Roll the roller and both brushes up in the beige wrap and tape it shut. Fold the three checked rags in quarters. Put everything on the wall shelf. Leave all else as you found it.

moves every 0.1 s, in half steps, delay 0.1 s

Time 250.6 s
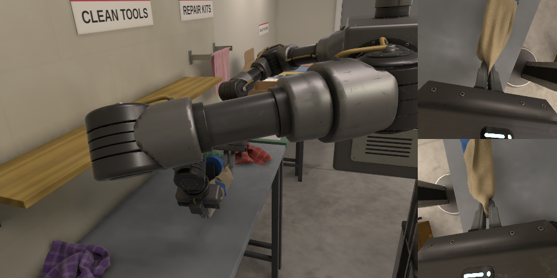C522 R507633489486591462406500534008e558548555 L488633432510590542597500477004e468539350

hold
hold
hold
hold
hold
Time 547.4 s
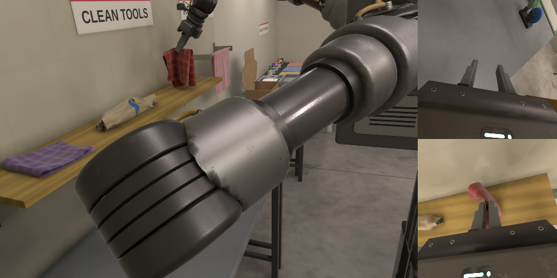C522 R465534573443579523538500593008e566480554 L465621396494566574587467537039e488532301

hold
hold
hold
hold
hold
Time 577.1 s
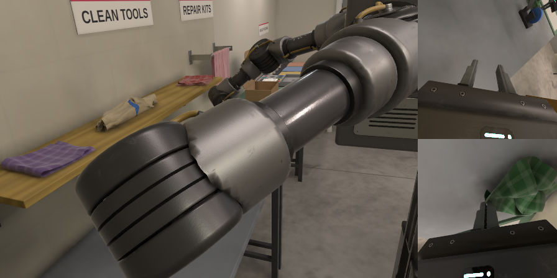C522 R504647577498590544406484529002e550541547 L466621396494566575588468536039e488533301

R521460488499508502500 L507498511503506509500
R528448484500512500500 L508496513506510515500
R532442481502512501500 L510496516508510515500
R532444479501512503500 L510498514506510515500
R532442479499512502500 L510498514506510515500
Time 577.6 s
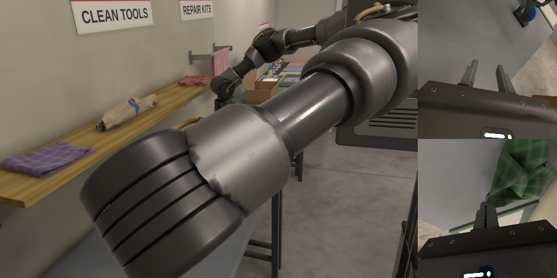C522 R511633573500590544409482537002e556531554 L468621400492562578593477527039e488535302

R531442483500512500500 L510496514508510515503
R529440482500514500500 L510496514508508515500
R527440481499514502500 L508496513506508513500
R525440483499512502500e513452513 L508498513506508513500
R524438485499512502500e503442505 L509498511505506512500
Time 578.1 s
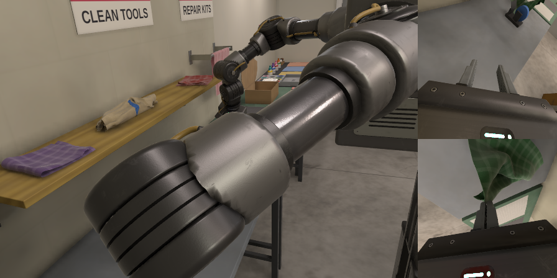C522 R519617568503590544414480547002e561520559 L470620404491556583598488518042e488537302

R524436485499512502500e502434501 L509498511505506510500
R522436484497512501500e504436499 L508498513506504508500
R522436484497512501500e509432499 L508498513506504508500
R522438484497512501500e509438497 L509496511506504508500
R520436483499512504500e515442499 L510496514506502506500
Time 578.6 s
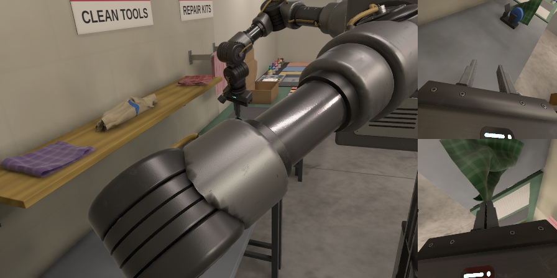C522 R525600563505591542420478556002e563502559 L472619407490551586599496513042e488540303

R520436483499512504500e515436494 L510496516506500506500
R518438483498512506500e520440496 L511496516507500504500
R516438482498512508500e525442495 L512496514507500504500
R514438482497512510500e529440495 L513494517507500504500
R513436481496510511500e536446499 L515494520508498502500
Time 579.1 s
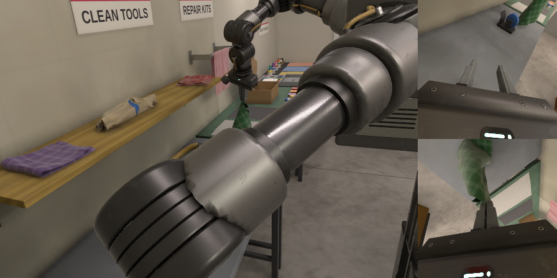C522 R530583559503592540428474565002e569486558 L475618412488545589599500513042e488543305

R513436481498510514500e539456502 L515494520510496501500
R511436480498510518500e540458498 L514494521510496501500
R507438479498510518500e542448493 L514494521508496502500
R506438477496510518500e542446488 L516494522508496502500
R501438471496510518500e533454488 L516494522510496501500
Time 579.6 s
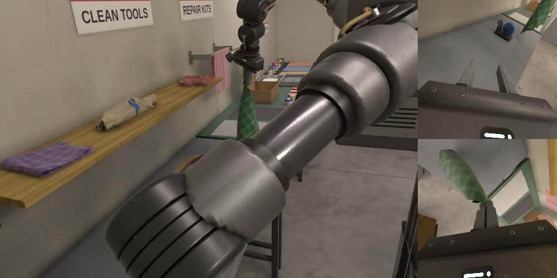C522 R532565553491592538439465572002e581472557 L479617418484537591599500517042e489549307

R497444463497510516500e523462487 L516494522510496501500
R492452455498508514500 L516494522510496501500
R485462449499506510500 L517494520508496501500
R479470443498506508500 L513494519508496502500
R476480439498504506500 L511494516506496502500
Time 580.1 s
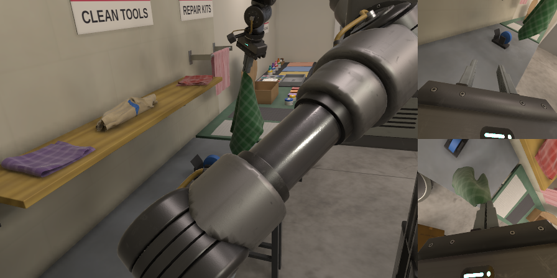C522 R530553540483592537449460576002e581463551 L483615423481529594598500520042e490555310

R474484439499504504500 L511494516506496500500
R474486439e456470454 L511494516506496500500
R472488438497502503500e459474453 L510494514504496501500
R470488438499502504500 L510494514504496501500
R467492441499504504500 L510494514504496501500
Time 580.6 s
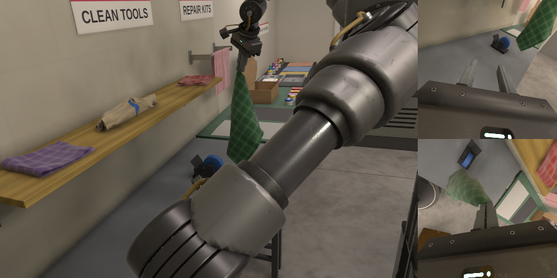C522 R522549523481591536453459578002e569456538 L486613428477525594597500524042e490559313

R462496443 L510494514504496501500
R459498445501502504500e455486443 L509494511
R457500446e462476431 L509494511504498501500
R456502448501500504500e463482433 L509496511504498501500
R455502450501502504500 L508496509502496501500
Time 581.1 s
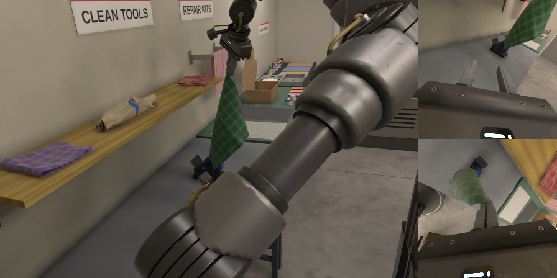C522 R511549508479591537455458579002e557452522 L488612431474522594596500526042e491563315

R455504452501502504500 L509494511502496501500
R454506453501500504500 L508496513e499510515
R452506453501500504500 L506496513504498501500e498508514
R453506451503502505500 L507494511504498501500
R454506449 L508494509502496501500
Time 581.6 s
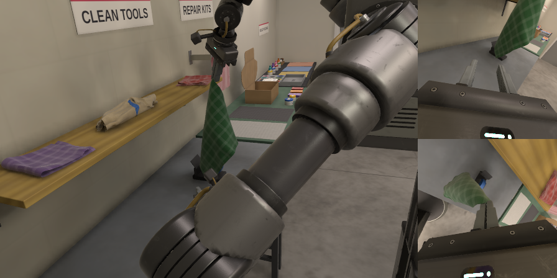C522 R498551495477589538458455579002e546454508 L490611434472519594596500529042e491566318

R455506450501500503500 L508496509502496501500
R466504462501500504500 L508496507
R480502479 L504498506502500501500
R490500491
R498500499
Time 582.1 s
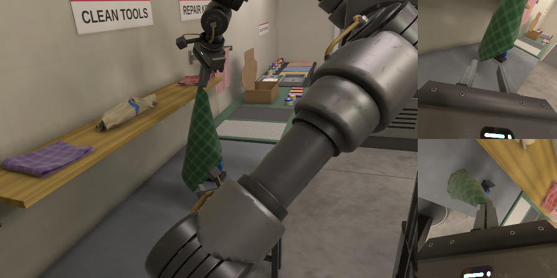C522 R490552486475588539459454579002e540457499 L492610435470518594595500530042e492568320

L502498501
hold
hold
hold
hold
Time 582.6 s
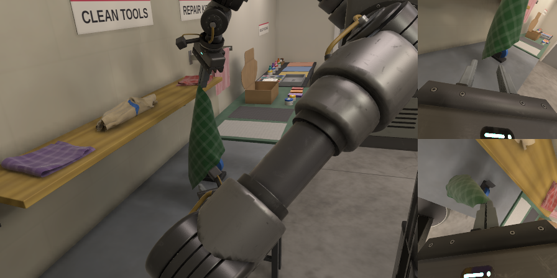C522 R490552486475589539459454579002e540457499 L492610435470518594595500530042e492568320

hold
hold
hold
hold
hold
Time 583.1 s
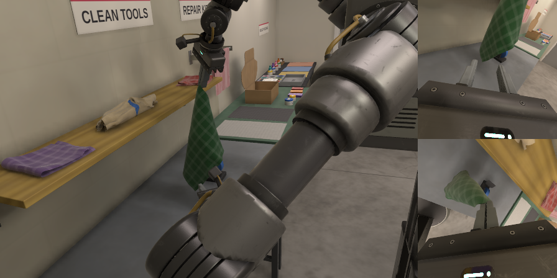C522 R490552486475589539459454579002e540457499 L492610436470518594595500530042e492568320

hold
hold
hold
hold
hold
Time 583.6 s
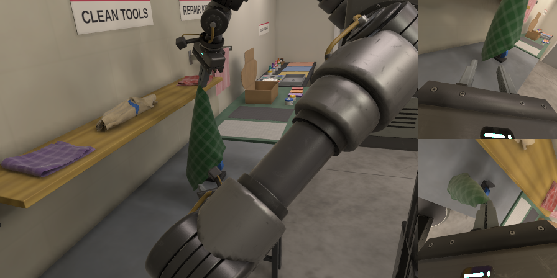C522 R491552486475589539459454579002e540457499 L492610436470518594595500530042e492568320

hold
hold
hold
hold
hold
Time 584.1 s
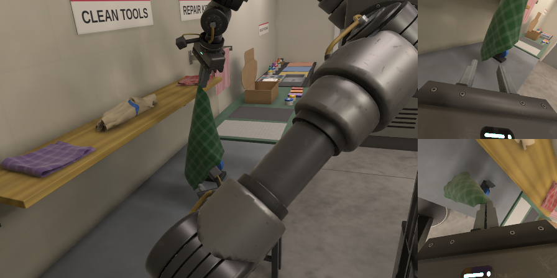C522 R490552486475589539459454579002e540457499 L492610436470518594595500530042e492568320

hold
hold
hold
hold
hold
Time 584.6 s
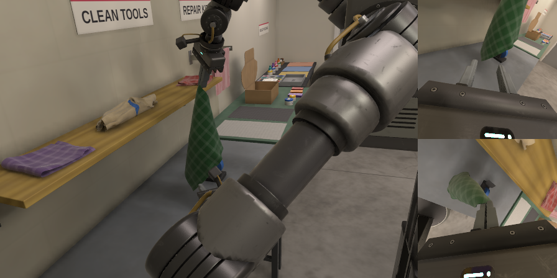C522 R490552486475589539459454579002e540457499 L492610436470518594595500530042e492568320

hold
hold
hold
hold
hold
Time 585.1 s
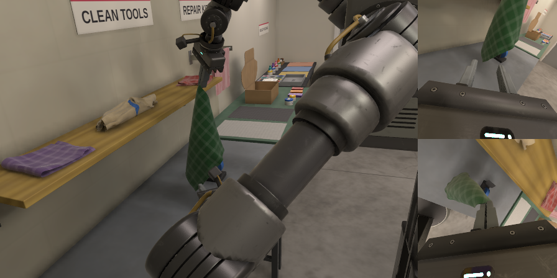C522 R490552486475589539459454579002e540457499 L492610436470518594595500530042e492568320

hold
hold
hold
hold
hold
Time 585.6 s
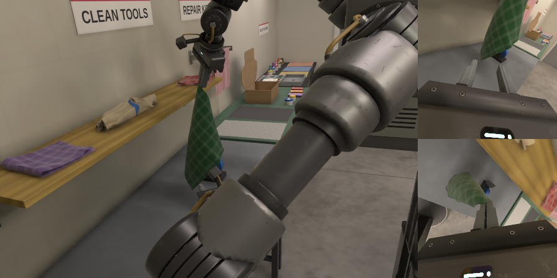C522 R490552486475589539459454579002e540457499 L492610436470518594595500530042e492568320

hold
hold
hold
hold
hold
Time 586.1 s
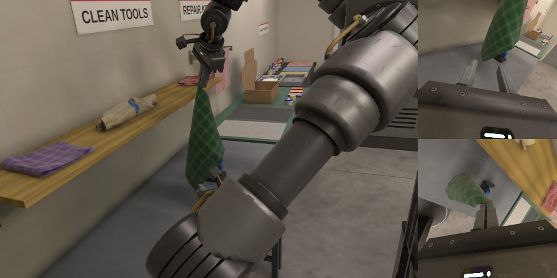C522 R490552486475589539459454579002e540457499 L492610436470518594595500530042e492568320

hold
hold
hold
hold
hold
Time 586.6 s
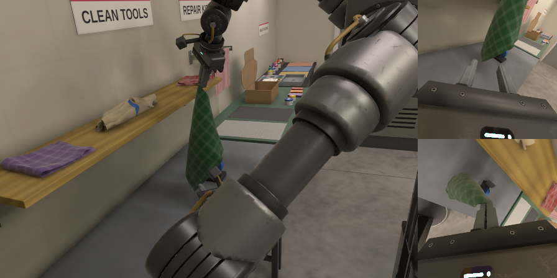C522 R490552486475589539459454579002e540457499 L492610436470518594595500530042e492568320

hold
hold
hold
hold
hold
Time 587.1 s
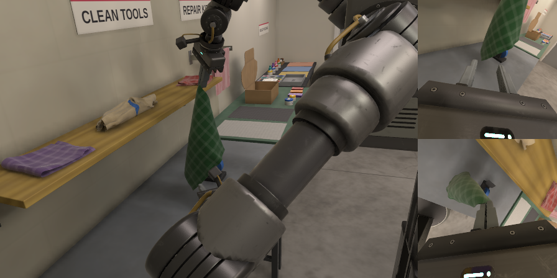C522 R490552486475589539459454579002e540457499 L492610436470518594595500530042e492568320

hold
hold
hold
hold
hold
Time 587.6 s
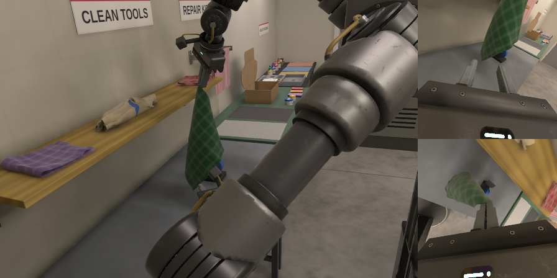C522 R490552486475589539459454579002e540457499 L492610436470518594595500530042e492568320

hold
hold
hold
hold
hold
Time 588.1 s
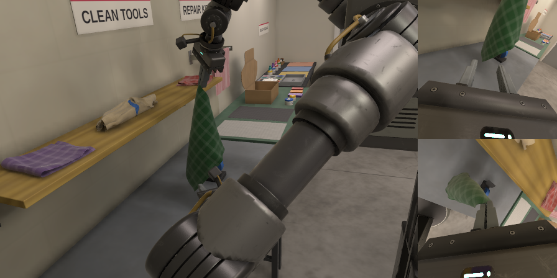C522 R490552486475589539459454579002e540457499 L492610436470518594595500530042e492568320

hold
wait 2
R501494498499504504500 L499498502502500501500
R499486496498508508500 L499494502504500501500
R500474494494512511500 L501490504508500502500
R501466492491516514500 L498486506510500503500
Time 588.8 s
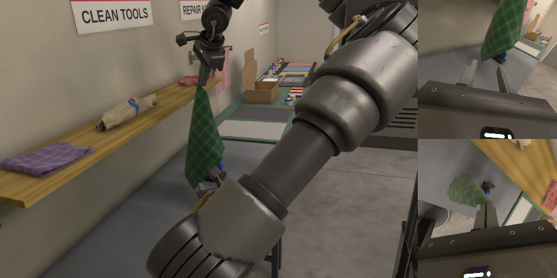C522 R490549485473588538466454582002e542455499 L492609436470515594595500530042e493569320

R501462490491520516500e524476504 L498484508510500503500
R501462490490520518500e523476501 L499484508510500503500
R501462490490520518500e522478503 L500484506510500503500
R499462489491520516500e522478503 L498484506511500504500
R499464489489518515500e527474496 L498486508511500504500
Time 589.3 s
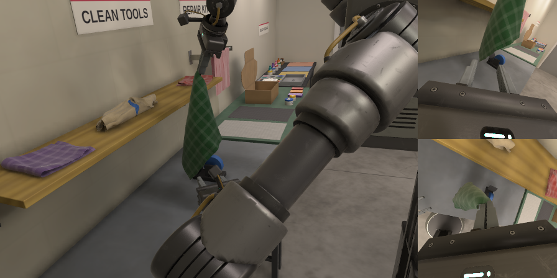C522 R490538483466587536488458590002e548450500 L491605438470505595595500530042e493571321

R499462491488518517500e533468490 L498486508510500503500
R501462490488518517500e532472493 L498486508510502503500
R502462488487518515500 L499486508510502503500
R500462487485518514500 L499488508510500503500
R499462489485518514500 L498488508510500503500
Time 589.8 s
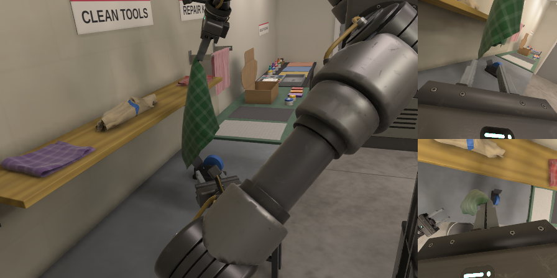C522 R490528479459585532510469595002e555443500 L491601440471495595596500529042e494573323

R499464489484518516500 L497488510510500503500
R499464489484518516500 L499490510510500503500
R500462487483516513500 L499490508512500502500
R501462485483516513500 L499490508510500501500
R499464485483516513500 L499490508510502503500
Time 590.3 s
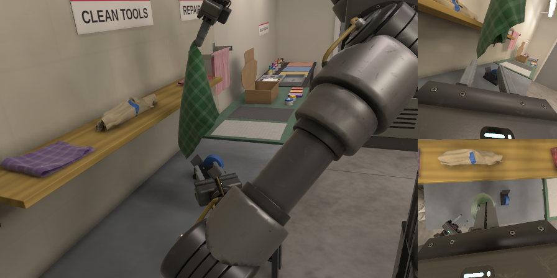C522 R490518476452584526528487595002e561440503 L490598442471486595596499529042e495576326

R498464487482516515500 L499490510510502503500
R498462487482516515500 L497490510510500503500
R499464489483516513500e522486505 L499490508510500503497
R500462487483516513500 L499492508510500503497
R502464488483514513500 L499490508510500503500
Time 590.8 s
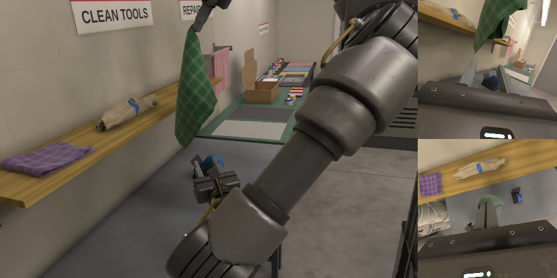C522 R490508473445581520543507590002e566437505 L490596445473476593596500528039e496578330

R501472492488512511500 L500492506508500502500
R499482496491508508500 L499496504
R499490497 L499498504502500501500
R499496497
L500500500
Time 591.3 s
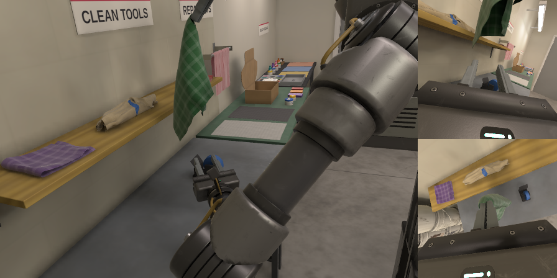C522 R490504471441579518547516587002e568436506 L489594446473472592596500528039e496580332

hold
hold
hold
hold
hold
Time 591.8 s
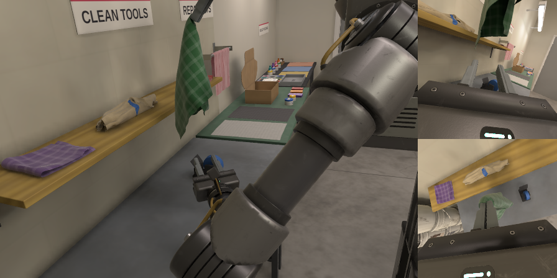C522 R490504471441579518547515587002e568436506 L489594446473472592596500528039e496580332

hold
hold
hold
hold
hold
